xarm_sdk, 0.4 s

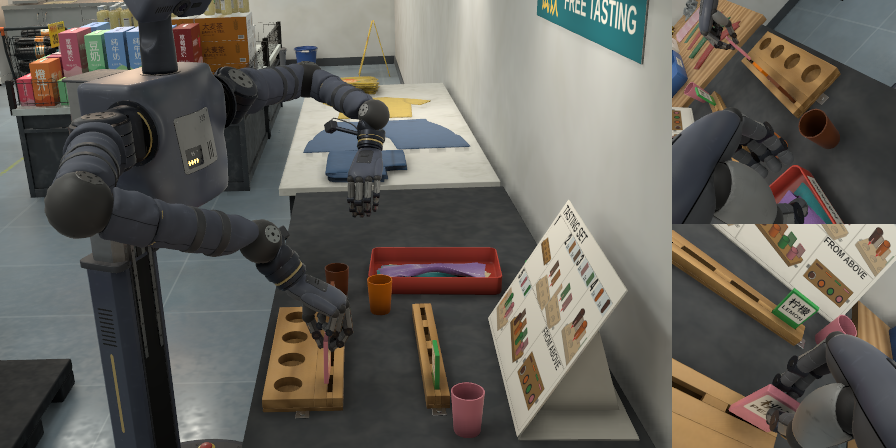R 495 -217 109, 0 0 -100, 95 32 0, 3, tips 15 36 124, 24 54 125, 6 54 125, -10 42 56, -22 41 51. L 362 274 179, 0 0 -100, -14 99 0, 34, tips 15 -22 124, 21 -71 125, 4 -71 125, -12 -72 122, -28 -73 109. Base. Camera 1020 -1343 785, -38 86 -35, 92 39 -4
right.set_servo_cartesian([495.1, -217.5, 108.6, -179.7, 0.1, 108.6])
right.set_gripper_position(27)
right.move_thumb(15.2, 36.2, 123.6)
right.move_index(23.5, 54.0, 125.2)
right.move_middle(6.3, 54.4, 124.8)
right.move_ring(-10.5, 42.3, 55.9)
right.move_little(-21.9, 41.4, 50.9)
left.set_servo_cartesian([361.9, 273.7, 178.8, 179.9, -0.2, -172.0])
left.set_gripper_position(297)
left.move_thumb(15.0, -22.3, 124.3)
left.move_index(20.6, -70.8, 125.3)
left.move_middle(4.1, -71.0, 125.2)
left.move_ring(-12.2, -71.5, 121.9)
left.move_little(-27.9, -73.5, 109.3)
base.move(0.0, 0.0, 0.0)

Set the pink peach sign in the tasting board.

right.set_servo_cartesian([496.1, -217.2, 102.7, -180.5, 0.7, 110.1])
right.set_gripper_position(0)
right.move_thumb(16.8, 51.7, 118.0)
right.move_index(21.7, 45.9, 122.1)
right.move_middle(6.1, 47.0, 121.5)
right.move_ring(-10.1, 41.8, 56.3)
right.move_little(-21.5, 41.4, 50.7)
left.set_servo_cartesian([361.8, 273.9, 178.8, 179.9, -0.2, -172.0])
left.set_gripper_position(298)
left.move_thumb(14.9, -22.5, 124.3)
left.move_index(20.7, -70.8, 125.3)
left.move_ring(-12.1, -71.0, 121.8)
left.move_little(-27.9, -73.6, 109.3)
